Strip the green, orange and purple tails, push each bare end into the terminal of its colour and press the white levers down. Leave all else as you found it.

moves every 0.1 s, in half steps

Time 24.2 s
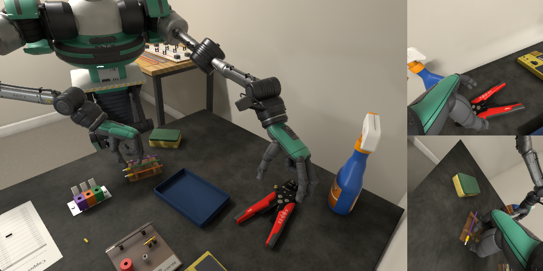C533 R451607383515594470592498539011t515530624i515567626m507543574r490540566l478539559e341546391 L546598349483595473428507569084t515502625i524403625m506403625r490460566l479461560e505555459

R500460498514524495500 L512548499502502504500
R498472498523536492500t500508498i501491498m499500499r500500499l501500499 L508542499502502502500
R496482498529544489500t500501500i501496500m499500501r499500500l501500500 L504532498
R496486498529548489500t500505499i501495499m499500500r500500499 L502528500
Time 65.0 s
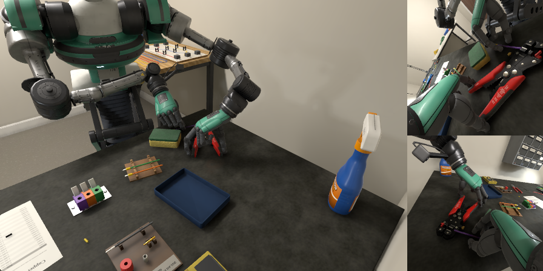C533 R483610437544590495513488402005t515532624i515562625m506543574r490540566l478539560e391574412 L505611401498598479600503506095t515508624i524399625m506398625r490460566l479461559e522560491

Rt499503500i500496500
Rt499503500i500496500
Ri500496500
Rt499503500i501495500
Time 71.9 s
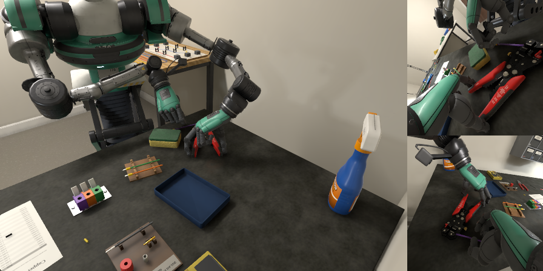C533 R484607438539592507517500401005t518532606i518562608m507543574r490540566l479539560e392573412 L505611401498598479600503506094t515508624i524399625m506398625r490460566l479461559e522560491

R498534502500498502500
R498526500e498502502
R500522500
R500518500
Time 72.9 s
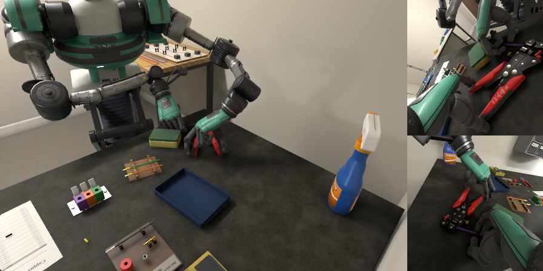C533 R484616438538592507518500402005t518532606i518562608m507543574r490540566l479539560e390575413 L505611401498598479600503506094t515507624i524399625m506398625r490460566l479461559e522560491

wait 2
Rt499499501i499501501
hold
Ri499502502
R500504498t499499502
Rt499502501i500499501
Rt499505501i500496501
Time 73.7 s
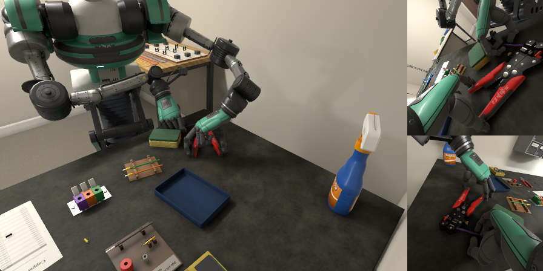C533 R484615438538592507518500402004t518533606i518561608m507543574r490540566l479539560e390576413 L505611401498598479600503506094t515507624i524399625m506398625r490460566l479461559e522560491

R500504500i501495500
Ri501495500
Rt500502500i501495500
Ri501495500
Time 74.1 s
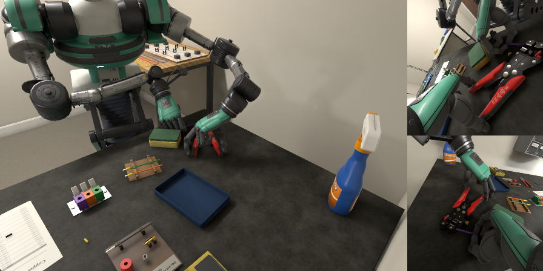C533 R484616438538592507518500402000t518537606i519555608m507543574r490540566l479539560e390576413 L505611401498598479600503506094t515507624i524399625m506398625r490460566l479461559e522560491

Rt500502500i500496500
Rt500499499i500499499
Rt500501498i500498498m500500498r500500498l500501498
Rm500500497r500500497l501500497
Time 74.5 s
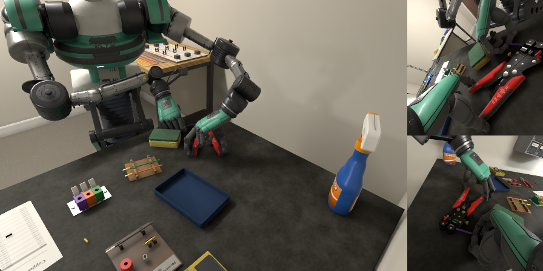C533 R484616438538592507518500402000t518537605i519553607m507543573r490540565l478539558e390576413 L505611401498598479600503506094t515507624i524399625m506398625r490460566l479461559e522560491

R498502500t500503499i500497499m500500497l501501497
Rm500500497r500500497l501501497
R498500500
R498494500t500503499m500500497r500500497l500500498
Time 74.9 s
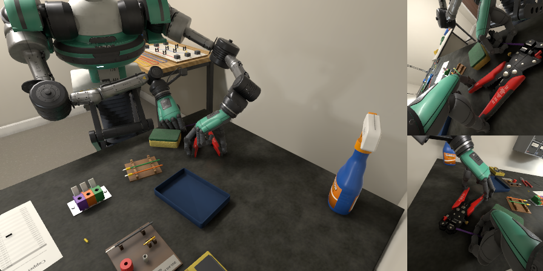C533 R484616438538592507518500402000t518537605i519552607m507543570r490540561l479540555e390576413 L505611401498598479600503506094t515507624i524399625m506398625r490460566l479461559e522560491

R498488500m500500497r500501497l500500498
R498482500t500502500i500498500m500500497
R498480498i500499500m500501499
R498478498r500501501l500500501e505490493
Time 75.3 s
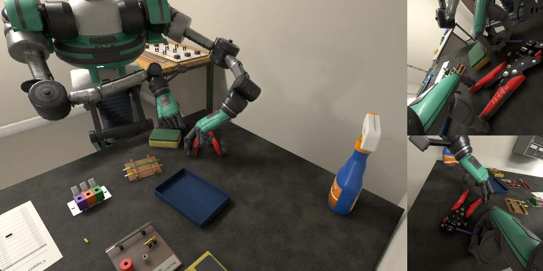C533 R484613438538592507518500402000t518537606i519552608m507544566r490541559l478540553e390575412 L505611401498598479600503506094t515507624i524399625m506398625r490460566l479461559e522560491

R498476500m500500501e505488493
R500482500i501497498r500500501
R500492500
hold
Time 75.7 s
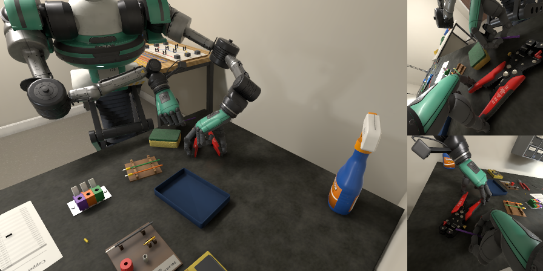C533 R484610438538592507518500402000t518537606i519552608m507544567r490541560l478540554e391573411 L505611401498598479600503506094t515507624i524399625m506398625r490460566l479461559e522560491

hold
R506500501499506506500
R513498505499510512500
R521498508500516518500
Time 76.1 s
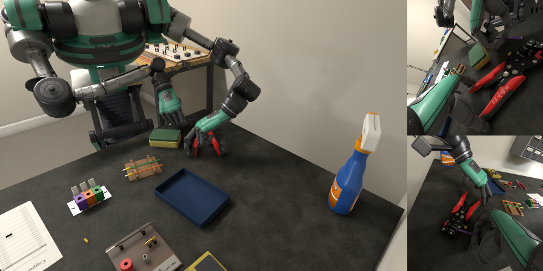C533 R485610438533594505513500401000t518537606i520552608m507544567r490541560l478540554e394573413 L505611401498598479600503506094t515507624i524399625m506398625r490460566l479461559e522560491

R525498508498520522500
R525498510498520524500
R523498510498520522500
R519502506500516516500
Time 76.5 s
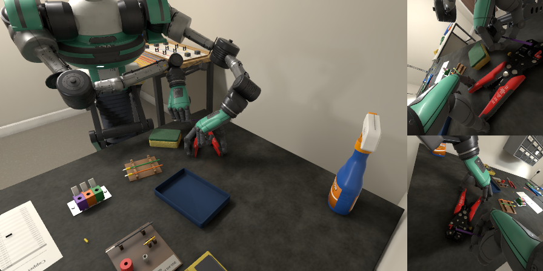C533 R489610439520598501501501400000t518537606i520552608m507544567r490541560l478540554e406571423 L505611401498598479600503506094t515507624i524399625m506398625r490460566l479461559e522560491

R513506505499510512500
R506512501
R504514502500502502500
R506512501
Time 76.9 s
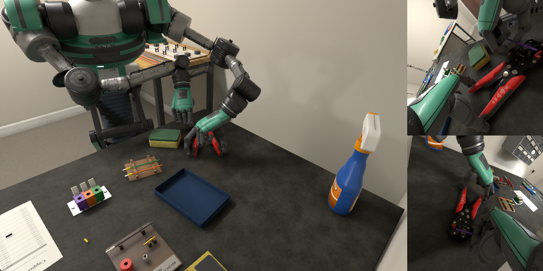C533 R491612440514599500496501400000t518537606i520552608m507544567r490541560l478540554e409570427 L505611401498598479600503506094t515507624i524399625m506398625r490460566l479461559e522560491

R508506501
hold
hold
R500500500
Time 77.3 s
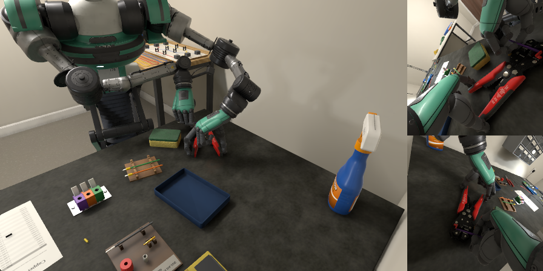C533 R492613440514599500496501400000t518537606i520552608m507544567r490541560l478540554e410570428 L505611401498598479600503506094t515507624i524399625m506398625r490460566l479461559e522560491

hold
hold
hold
Lt500494500i500505500m500506500
hold
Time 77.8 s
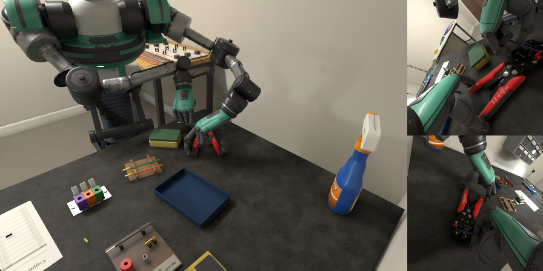C533 R492613440514599500496501400000t518537606i520552608m507544567r490541560l478540554e410570428 L505611401498598479600503506092t515506624i524400626m506399625r490460566l479461559e522560491

Lt500498500i500501500m500501500
Lt500492502i499501501m500503501
Lt500485503i499505502m500506501r500500497l501499498
Lt500479503i499508502m500510501
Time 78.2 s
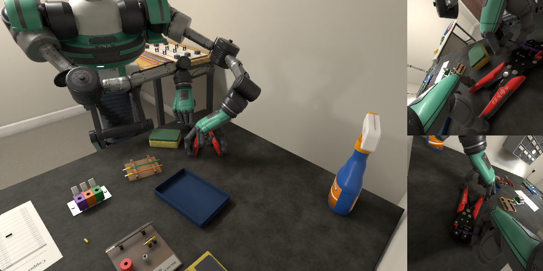C533 R492613440514599500496500400000t518537606i520552608m507544567r490541560l478540554e410570428 L505611401498598479600503506089t515505624i524401626m506400625r490460565l479461559e522560491

Lt501481502i500508501r500500497l501500497
Li500508501r500500497l500500498
Ll500500498
Lm499508500r500500497l500500498
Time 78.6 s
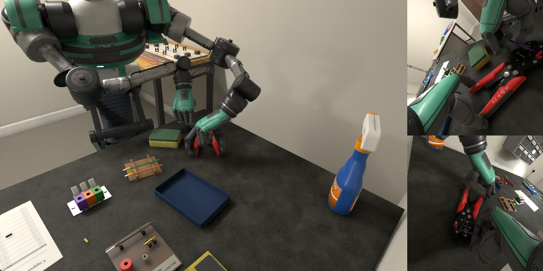C533 R492613440514599500496501400000t518537606i520552608m507544567r490541560l478540554e410570428 L505610401498598479600503506084t514502625i524403626m507402626r490460561l479460555e522560491

Ll500499498
Lr500499497l500499498
hold
Ri500499500 Lt502484501r499499498l500499498
Rt500499500i500499500
Ri500501500
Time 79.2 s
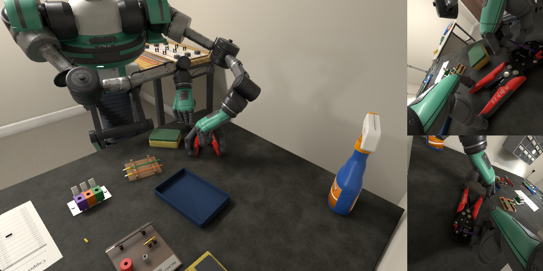C533 R492613440514599500496501400000t518537606i519553608m507544567r490541560l478540554e410570428 L505611401498598479600503506084t514502625i524403626m506402626r490459557l478459552e522560491

Rt500498500i500502499 Lr500499499l500499499
Rt500498500i500503500
Rt500497500i500503500
Rt500495501i499507500m500500503r500500502l500500502
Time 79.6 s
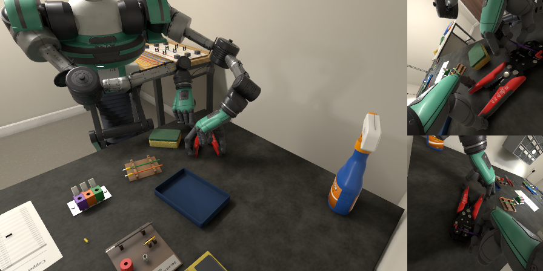C533 R492613440514599500496501400001t518534606i519556608m507544567r490541560l478540554e410570428 L505610401498598479600503506084t514502625i524403626m506402626r490458556l478458551e522560491

Rt500497500m500500505r500499503l501499503
Rt500499500m499500505r500499504l501499504
Rm499500504r500499503
R498490498r500500502
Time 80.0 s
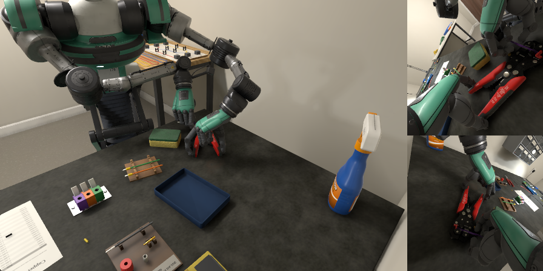C533 R492613440514599500496501400006t517532606i518562608m506544573r490540564l479539558e410570428 L505611401498598479600503506084t514502625i524403626m506402626r490458556l478458551e522560491

R498470498r500500502l500500501e505484485
R495460494501496492500t500494501i499506500e497482472
R493462491504494483500t499489501i498511500e478486456
R486470483506490475500t499489501i498511500e460490442
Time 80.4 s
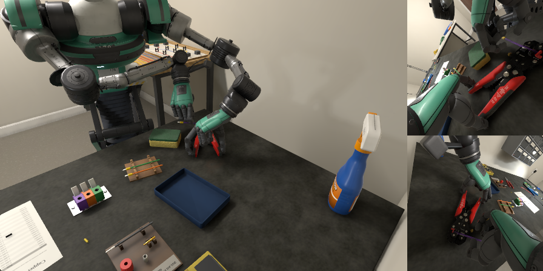C533 R491606439520598501498502400014t517526607i517568608m506544574r490540566l479539559e408567423 L505610401498598479600503506084t514502625i524403626m506402626r490458556l478458551e522560491

R482476480507488471500t499493501e448494437
R482482482507490471500t500497499e445502447
R487486485506492477500 Lt503483501i499507501m500509500r500499500
R493490493505494485500
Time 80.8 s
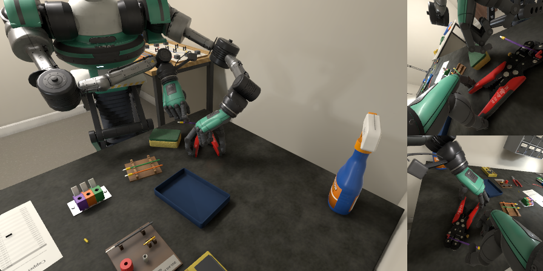C533 R489602436538592508506506400024t517519607i516574608m506544574r490540566l479539559e398567412 L505611401498598479600503506084t515502625i524404626m506402626r490458556l478458551e522560491

hold
hold
hold
Rt500500501i500501502
R498500500t500495508i498507510
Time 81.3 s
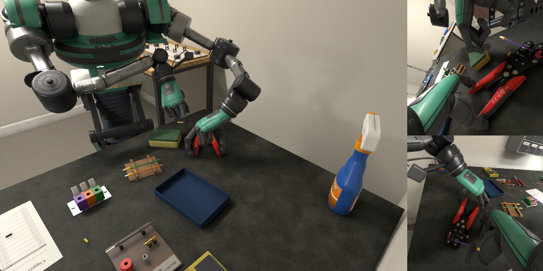C533 R489601436540591509507507401025t517519607i516575608m506544574r490540566l479539559e397568411 L505611401498598479600503506084t515502625i523404626m506403625r490457556l478458551e522560491

Rt500486516i498519516
Rt500475515i499524513
Rt499476508i501518505
Ri501511499
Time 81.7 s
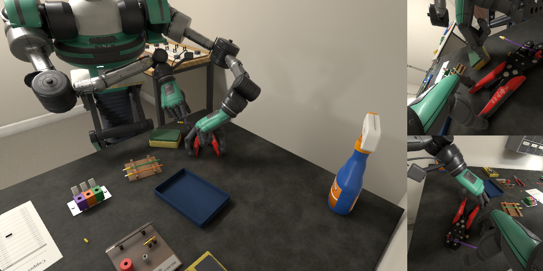C533 R488601436540591509507507401062t517495624i514601625m506544574r490540566l479539559e397568411 L505611401498598479600503506084t515502625i523404626m506403625r490457556l478458551e522560491

Rt499493499
Rt499497499
hold
Rt499500500i500495502
Rt499506501i500490502
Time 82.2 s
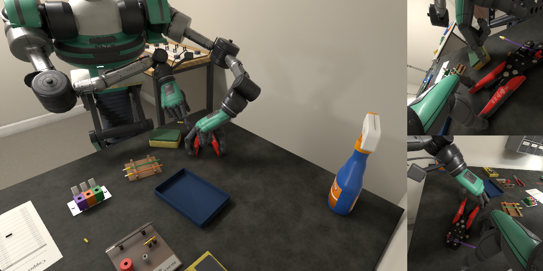C533 R488601436540591509507507401071t515488623i515605624m506544574r490540566l479539559e397568411 L505611401498598479600503506084t515502625i523404626m506403625r490457556l478458551e522560491

Rt500509501
Ri500495500
Rt500506500i500496500
Rt500506500i500496500
Rt500506500i500496500
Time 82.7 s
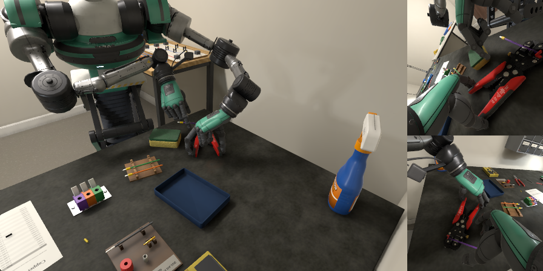C533 R488601436540591509507507401052t515501624i515592626m506544574r490540566l479539559e397568411 L505611401498598479600503506084t515502625i523404626m506403625r490457556l478458551e522560491

Rt500506500i500496500
Rt500506500i500496500
Rt500506500i500496500
Rt500505500i500496500
Rt500505500i500496500
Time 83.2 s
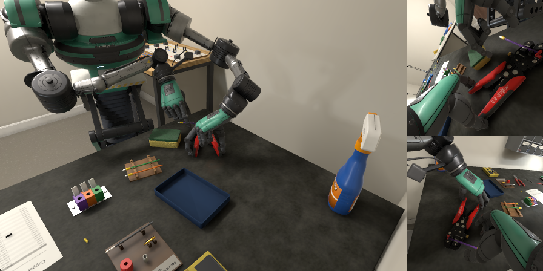C533 R488601436540591509507507401041t515509624i515586626m506544574r490540566l479539559e397568411 L505611401498598479600503506084t515502625i523404626m506403625r490457556l478458551e522560491

Rt500505500i500496500
Rt500504500i500496500
Rt500503500i500496500
Rt500503500i500495500
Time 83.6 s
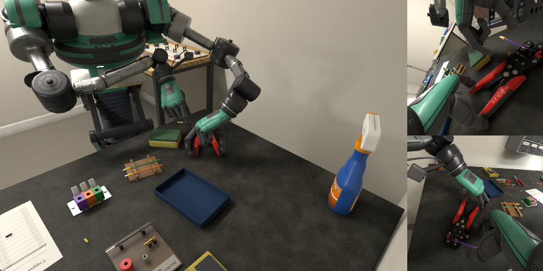C533 R488601436540591509507507401033t515514624i515581626m506544574r490540566l479539559e397568411 L505611401498598479600503506084t515502625i523404626m506403625r490457556l478458551e522560491

Rt500503500i500495500
Rt500504500i500495500
Rt500504500i500495500
Rt500504500i500495500
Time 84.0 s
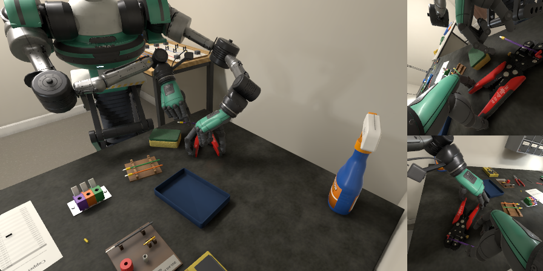C533 R488601436540591509507507401026t515518624i515575626m506544574r490540566l479539559e397568411 L505611401498598479600503506084t515502625i523404626m506403625r490457556l478458551e522560491

Rt500504500i500494500
Rt500504500i500494500
Rt500504500i500494500
Rt500504500i500494500
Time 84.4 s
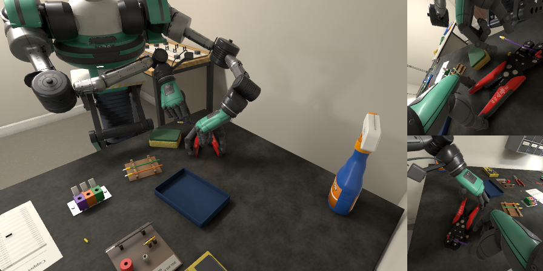C533 R488601436540591509507507401018t515523624i515568626m506544574r490540566l479539559e397568411 L505611401498598479600503506084t515502625i523404626m506403625r490457556l478458551e522560491

Rt500504500i500494500
Rt500504500i500494500
Rt500504500i500493500
Rt500504500i501493500
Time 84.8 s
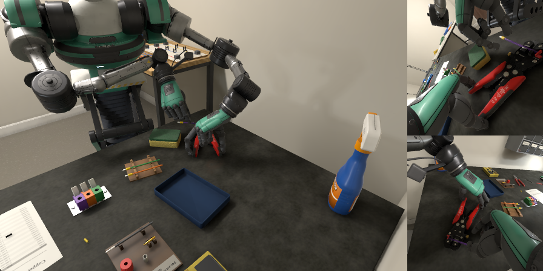C533 R488601436540591509507507401010t515527624i516561626m506544574r490540566l479539559e397568411 L505611401498598479600503506084t515502625i523404626m506403625r490457556l478458551e522560491

Rt500504500i501493500
Rt500504500i501493500
Rt500504500i501494499
Rt499505500
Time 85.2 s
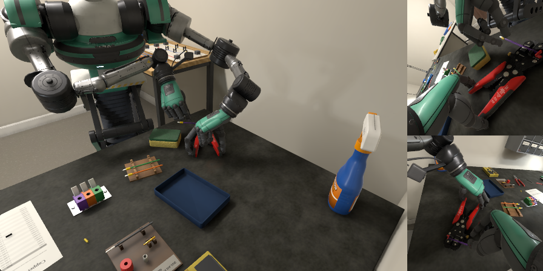C533 R488601436540591509507507401000t515532624i517552626m506544574r490540566l479539559e397568411 L505611401498598479600503506084t515502625i523404626m506403625r490457556l478458551e522560491

Rt500505500
Rt500505500
Rt500505500
Rt500505500
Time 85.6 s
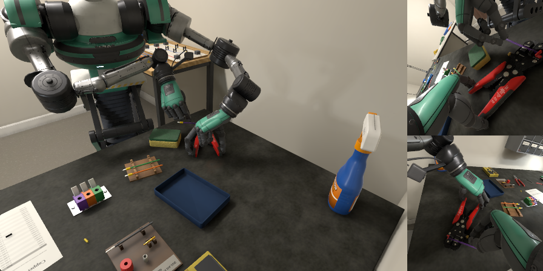C533 R488601436540591509507507401000t515538625i517551625m506544574r490540566l479539559e397568411 L505611401498598479600503506084t515502625i523404626m506403625r490457556l478458551e522560491

Rt500505500
Rt500503499i500499500
Rt500506498i500494498m500500498r500500498l500500498
Rt500505498i500494498m500500497r500500497
R499488490500500498500m500500497r500500497l501500497
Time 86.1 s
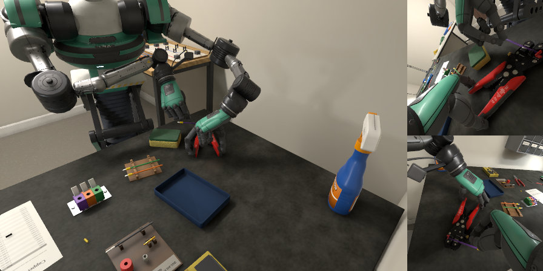C533 R488601436540591509507507401000t515540624i517551625m506544572r490540564l478539558e397568411 L505611401498598479600503506084t515502625i523404626m506403625r490457556l478458551e522560491

R498470476497500494500m500500497r500500497l501501498e490482479
R494456454497500488500r500501498l500501498e476472464
R492450436498500484500m500500498r500501498e462474457
R490466419498500480500l500500499e442488459 Lt502483501i501507501m499508500
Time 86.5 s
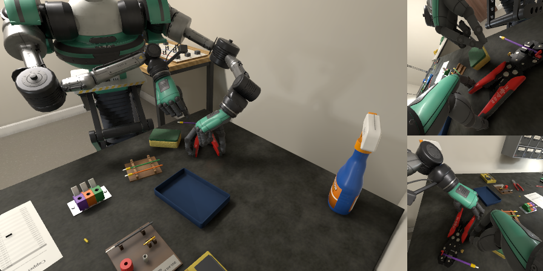C533 R488593425548588508508505400000t515540624i517551625m506544569r490541561l478540555e392563405 L505611401498598479600503506084t515502625i523404626m506403625r490457556l478458551e522560491

R487492409496500478500e428500465
R487522407496502476500t501504499i501496499e421510473
R487544411498502478500e424516483
R491562425498500480500e437522494
